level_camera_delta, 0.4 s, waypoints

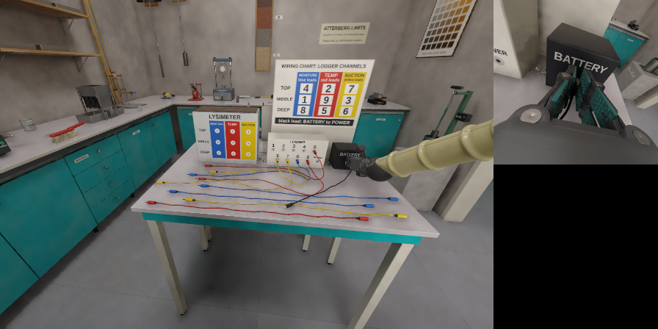R 495 403 789, 12 34 93, 99 -1 -12, 11. Base. Camera 1319, 0 47 88, 100 0 0

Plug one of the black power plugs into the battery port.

R500499508502500500489 B500500500
